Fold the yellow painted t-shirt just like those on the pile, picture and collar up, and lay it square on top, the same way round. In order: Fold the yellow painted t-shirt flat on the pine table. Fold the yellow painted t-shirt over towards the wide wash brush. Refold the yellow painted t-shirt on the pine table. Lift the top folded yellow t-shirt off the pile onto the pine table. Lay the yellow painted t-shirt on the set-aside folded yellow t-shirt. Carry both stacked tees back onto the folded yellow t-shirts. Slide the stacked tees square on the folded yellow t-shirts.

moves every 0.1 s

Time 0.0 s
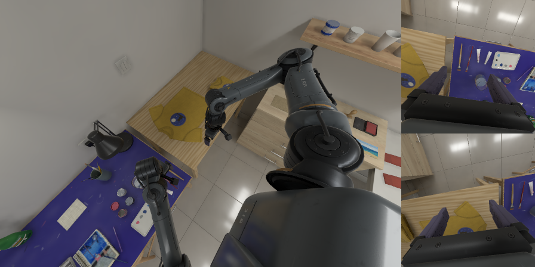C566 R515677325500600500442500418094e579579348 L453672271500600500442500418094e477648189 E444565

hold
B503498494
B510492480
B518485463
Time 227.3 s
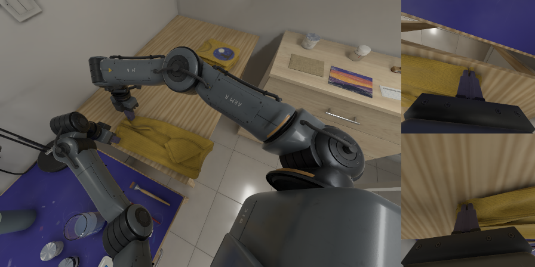C566 R412644339487597481593506464003e490560318 L401645310506598517407499536003e449609229 E444565

hold
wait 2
Le504505499
hold
hold
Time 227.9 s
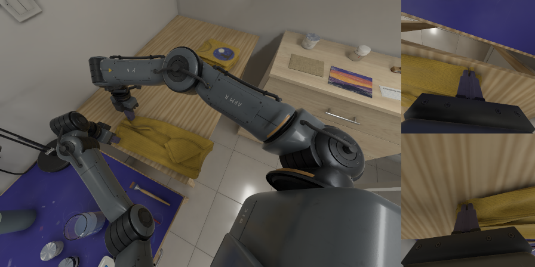C566 R412644339487597481593506464003e490560318 L401645310506598517407499536003e450610229 E444565

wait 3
R503504498 L502503499
R503503498 L502502499
R503501498500500498500 L503500498500500501500
R503500498 L503499498
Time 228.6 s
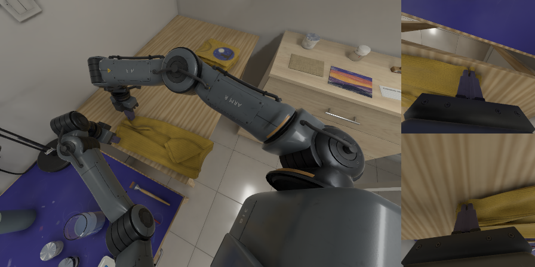C566 R413644339488598482593505464003e490560317 L402644309505598517407499536003e450611229 E444565

R503499498 L502497499
R502497500500500499500 L501495500500500501500
R502495501 L501493500
R503494499500500499500 L502493498500500501500
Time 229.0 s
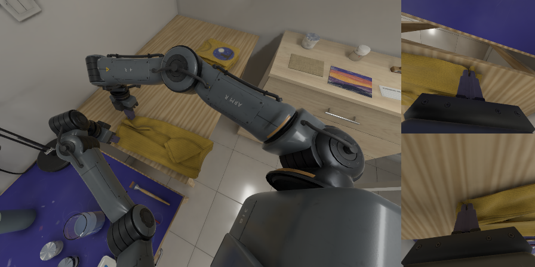C566 R414642339489598481593504464003e490558317 L402642309504598517407497535003e451611229 E444565

R504493499 L503492498
R504491499500500500500 L504492499500500501500
R504490499500500501500 L504490499e500504497
R505490499 L505490498500501501500e499504496
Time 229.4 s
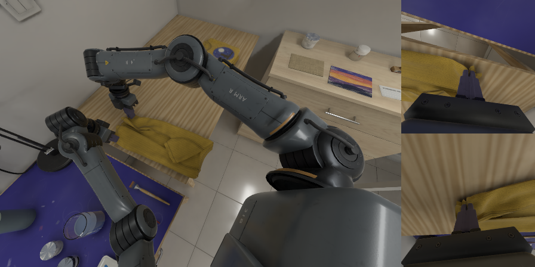C566 R415638338489598482593504464003e492555320 L404638308503599517407496536003e452612229 E444565

R505490499501500501500 L506490498501501502500e499504497
R505490498 L505491498
R505492498500500501500 L504493497
R503492499 L503493498500500501500
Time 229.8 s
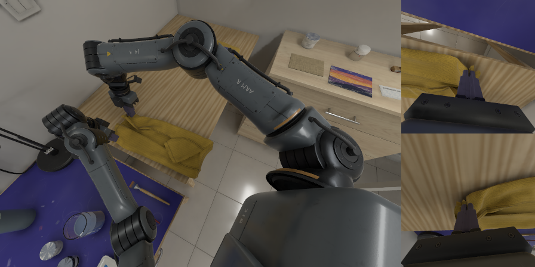C566 R418634338487598483593506464003e497550324 L406634307501598518407494536003e451613228 E444565

hold
L500499500
R500500499
hold
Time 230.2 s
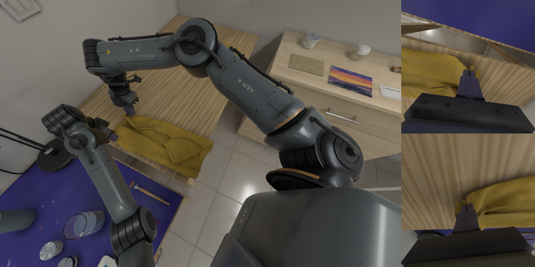C566 R418633337487598483593506464003e498550325 L406633307500598518407494536003e451614228 E444565

hold
hold
R500501500
hold
R500501500e501498502 Le501497499
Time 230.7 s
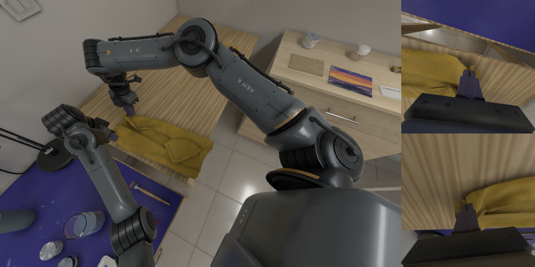C566 R418633337487598483593506464003e498550325 L406633307500598518407494536003e451614228 E444565

Re500496502 Le502495498
L500501500e503493498
R500502500e500495502 Le503492497
Re500493502 Le503489497
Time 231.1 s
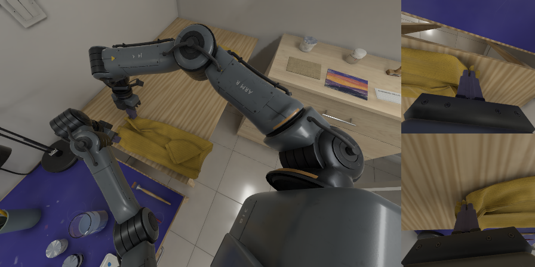C566 R418639337487598482593506464003e497553325 L406639307500598518407494536003e452616227 E444565

Re499492501 Le504488497
Re498492501 Le504487497
R500500500e499493501 Le504486497
Re498493501 Le504486497
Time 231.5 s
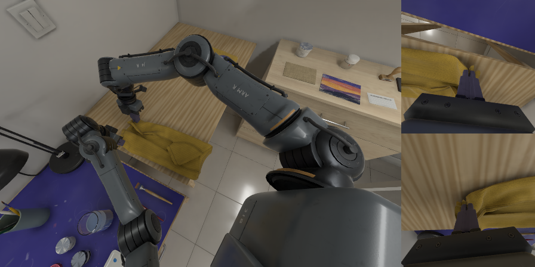C566 R418648337487598482593506464003e496559325 L406648307500598518407494536003e454619226 E444565

Re498493500 Le504486497
R500500500e499493500 L500500500e503486498
Re499493500 L500500500e503488499
Re499494499 Le503490499
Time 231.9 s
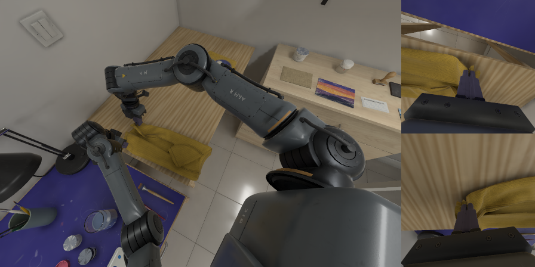C566 R418655337487598483593506464003e495563325 L406655307500598518407494536003e455621225 E444565

Re499495499 Le502491499
Re499498499 L500499500e502493499
R500499500
hold
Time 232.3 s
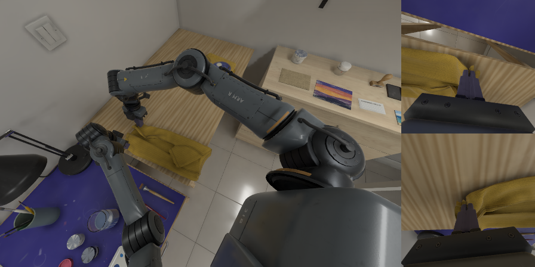C566 R418658337487598482593506464003e495565324 L406658307500598518407493536003e456621224 E444565

hold
hold
R501497500500500501500 L501496499501500501500
R503494500501500502500 L503493499
R504492500501500503500 L504493499501500502500
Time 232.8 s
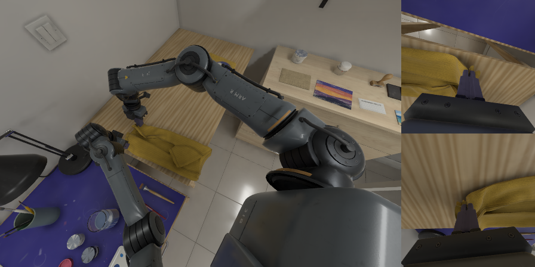C566 R418657337486598483593507464003e497563326 L407657307499598519407492536003e456622224 E444565

R504492500501500503500 L503492499
R504491499501500502500 L503491498501500502500
R504490499501501502500 L503490498501500503500
R505490499501501503500 L504491498501500503500
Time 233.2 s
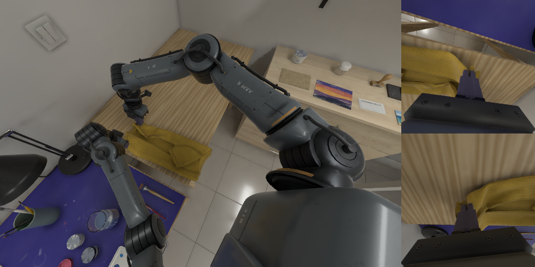C566 R420653337482597485592512464003e503560331 L408653306495598521407488536003e457624222 E444565

R506490499501500503500 L506491498501500503500
R507490498501500503500 L507490498501500503500
R507490498501500504500 L506489498501501503500
R507490498501500504500 L506490497501501503500
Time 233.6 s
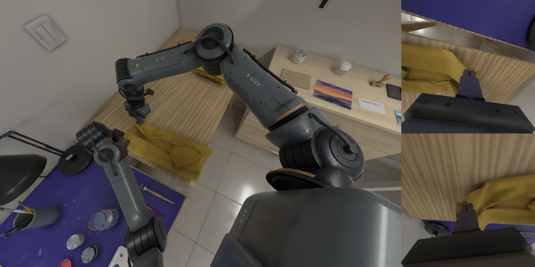C566 R423649336477596487592517464003e510557336 L411648305491597522408483536003e457626219 E444565

R507490498501500503500 L507490497501500503500
R508490497501500503500 L507490497501500503500
R509491497501501503500 L508491497502500503500
R509491497501501503500 L508492496502500503500
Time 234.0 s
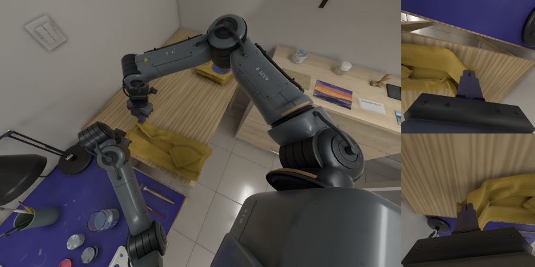C566 R427644335472595489590523463003e517555340 L414644304486596525409478536003e457629217 E444565

R509492497501500503500 L509492496501501503500
R509493497501500503500 L509492497501501503500
R509493497501500503500 L508493497501500503500
R509493496501500503500 L508494497501500503500
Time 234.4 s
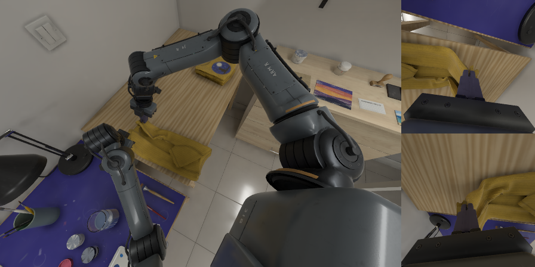C566 R430641334468594491589527464003e525553344 L417641303482595527411473536003e456631214 E444565

R509494496501500503500 L508495497
R509495497501501503500 L508495496501501502500
R508496498 L508495497501501503500
R507496497500500502500 L508496497
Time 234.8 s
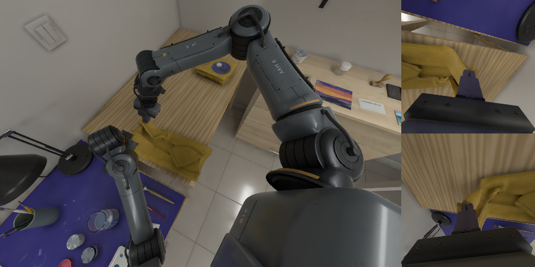C566 R434638332464593493588531463003e531553346 L422638301478593528412469536003e456632211 E444565

R507496497501500502500e511496503 L506497497501500502500
R507497498501500502500e511496503 L506497498501500502500
R506497498501500502500 L506497498500500502500
R506498498501500502500 L506497498500500502500
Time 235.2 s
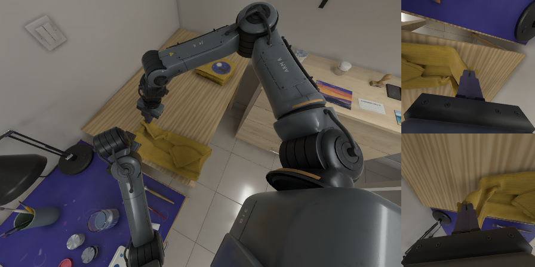C566 R437637331461592494587535464003e535552347 L424637300476592529413466536003e455633209 E444565

R505498498 L504497498
L502499499501500501500
L501500500
hold
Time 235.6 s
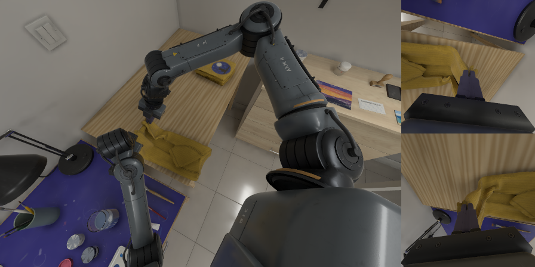C566 R439637330460591494586536464003e537552347 L426636299474592530414464535003e455634208 E444565

hold
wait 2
B497499500
B486498500
R502500500 B472496500
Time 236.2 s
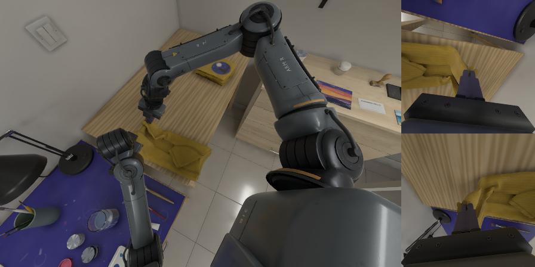C566 R438636330460591495586536464003e538552347 L425636299474592530414464535003e456634207 E444565

B459495500
B450493500
B444492501
B443492501
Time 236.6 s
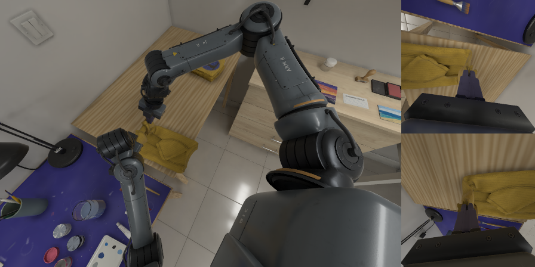C566 R439636330460591494586536464003e540552346 L426636299474592530414464536003e458634206 E444565

B446493500
B453493500
B463495501
B476497501
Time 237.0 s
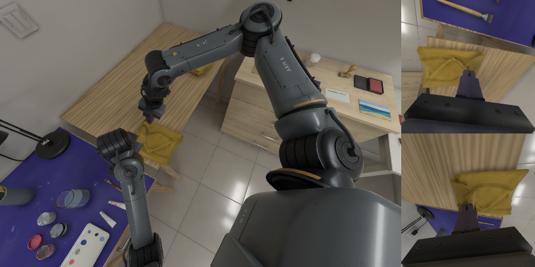C566 R439637330460591494586536464003e536552348 L426637299474592530414464535003e454634208 E444565

R496498501500500501500 B490498500
hold
hold
hold
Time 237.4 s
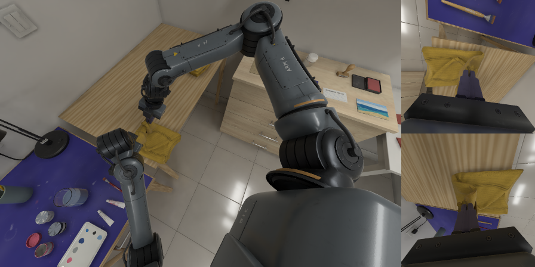C566 R439636330459591494586536464003e537552347 L425636299474592530414464535003e455634208 E444565

hold
hold
hold
hold
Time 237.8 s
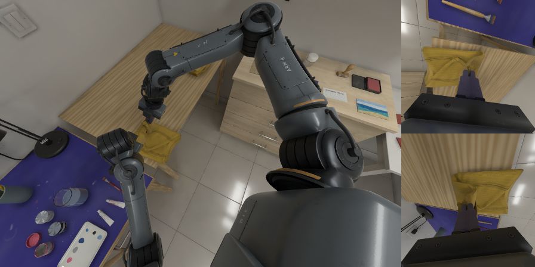C566 R439636330459591494586536464003e537552348 L426636299474592530414464535003e455634208 E444565

hold
R503502499 L503502499
R505503499 L505503499
R507504499500501501500 L506504499500501501500
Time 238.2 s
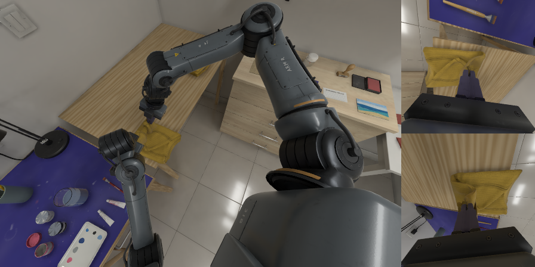C566 R440637330459591494586536464003e538552348 L426637299474592530414464536003e455634207 E444565

R507504499 L507504499
R508505498 L507505499
R508505498501500501500 L507505499501501501500
R508506499 L508506499
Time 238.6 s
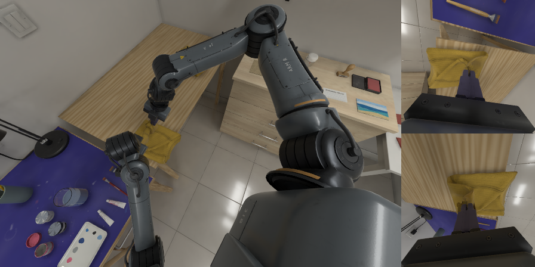C566 R443639329458591495585538464003e542554349 L430639298473591531415462536003e455636205 E444565

R509506498500501501500 L509507498500501501500
R509506498 L508507498
R509507499 L508507498500501501500
R509508499501501501500 L508508498
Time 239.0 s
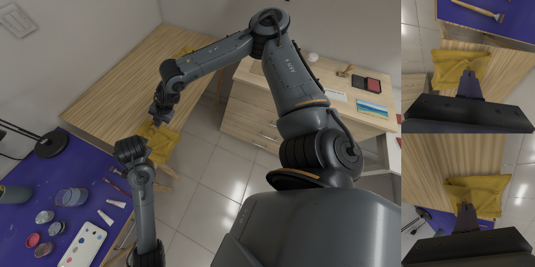C566 R447642329457590496584539463003e545555350 L434642297472591531416461538003e456637203 E444565

R510509498 L508508498501501501500
R510510497 L509509498
R509510498500501501500 L509510498500501501500
R509510499 L508510498
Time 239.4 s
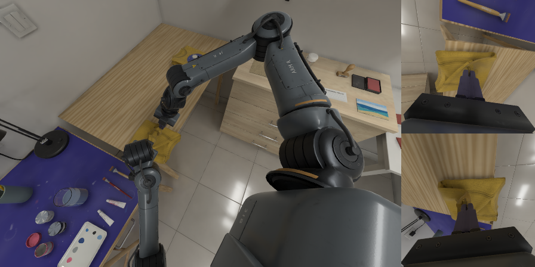C566 R451646328456590497583540462003e549558350 L437646296471590532417460538003e457639200 E444565

R509510498500501501500 L508510498501501501500
R508510498501501501500 L507511498
R508510498501501501500 L506511498500501501500
R507510499 L506509499
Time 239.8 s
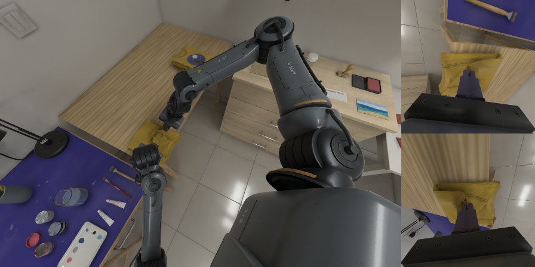C566 R455650327455589499582541461003e552561351 L440651296471590533418459539003e457641196 E444565

R507510499500500501500e504502500 L506509499500501501500
R506509499 L505509499
R505508499500501501500 L504509498501500501500
R504508499 L503508499
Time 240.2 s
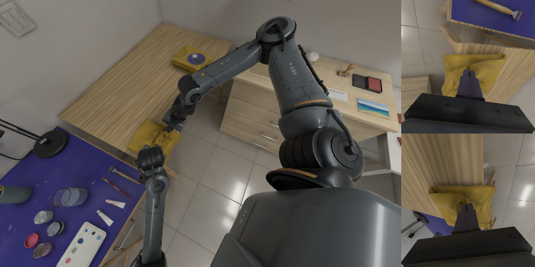C566 R458654326454589499581542461003e554561351 L443654295470589534419457539003e457642194 E444565

R504508499 L503508499
R504507500 L503507500500501500500
R504506500501501501500 L502506500
R503506499 L502506499
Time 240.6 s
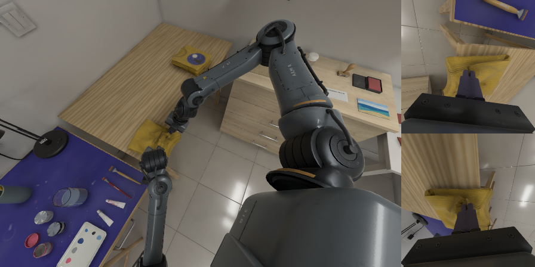C566 R460657326453588500581543460003e555563351 L444657295470589535419457540003e457642193 E444565

R502506499 L502506499500500501500
R502505500 L502505499
R502504501 L501504500
hold
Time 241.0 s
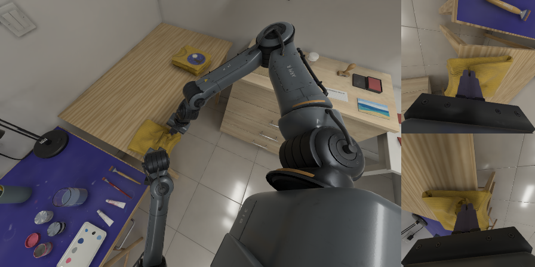C566 R460659326453588501581544460003e555564351 L445659294469589535419456540003e457643191 E444565

hold
hold
hold
hold
R501501500501500502500 L501501500501501502500
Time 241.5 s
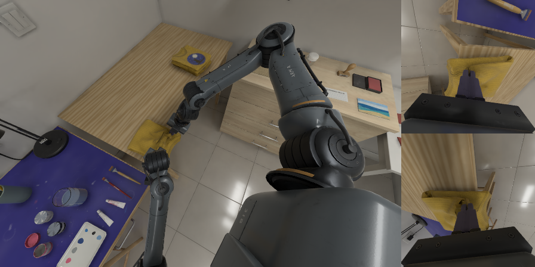C566 R460659326452588501580544460003e555564351 L445660295469588535420456540003e457643191 E444565

R501502499501500503500 L501502500502501503500
R502503498501501504500 L500503499502500504500
R502504498502501504500 L500503500502500504500
R501504499502500505500 L500504500502500504500
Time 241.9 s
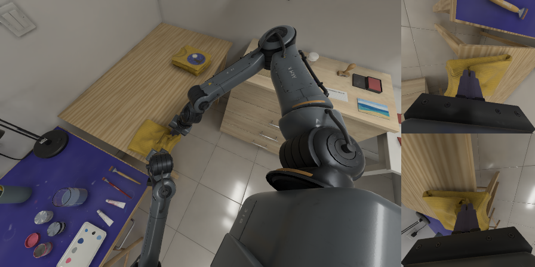C566 R461661325447585504577550461003e558566351 L445661295464585538423450539003e453642189 E444565

R501504499502500505500 L500504500502500505500
R502505499502500505500 L500503500502501505500
R502504498502500505500 L500504500502501504500
R502503499502500504500 L500503500502500503500
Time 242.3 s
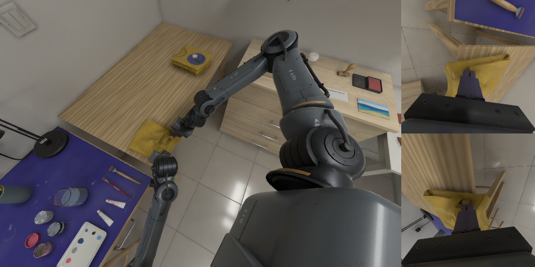C566 R462663325442581506574556462003e562569351 L445662294459582541426444538003e447639188 E444565

R501502500502501503510 L500503500502500503510
R500501500501500502508 L500501500501500502507
hold
R501500500 L500500500
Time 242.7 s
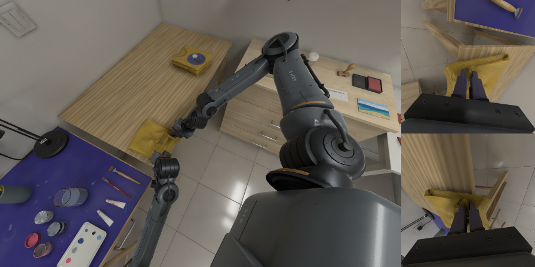C566 R462663325440579507572559463011e563570351 L445663294456580542428441537013e444638187 E444565

hold
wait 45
R500500500500500500508 L500500500500500500508
hold
hold
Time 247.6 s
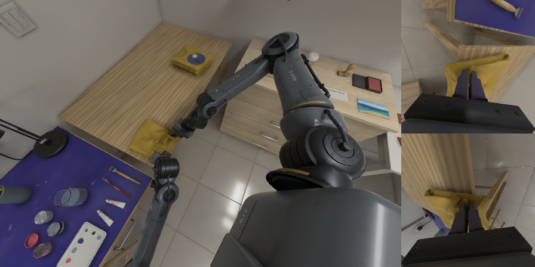C566 R462663325440579507572558463011e563570351 L445663294456580542428441537010e444638187 E444565

hold
hold
hold
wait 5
R501498500 L501498499
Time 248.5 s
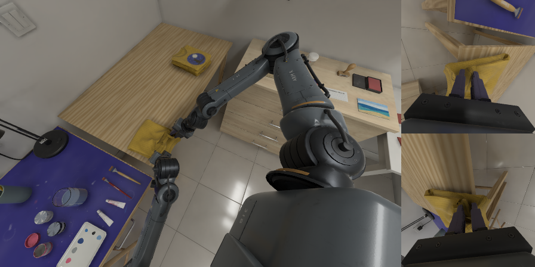C566 R462663325440579507572558463019e563570351 L445663294456580542428441537018e444638187 E444565

R503496499 L503496498
R504494499e509503499 L503494497
R505493500e511503499 L504493497
R506494500e510501499 L504493496
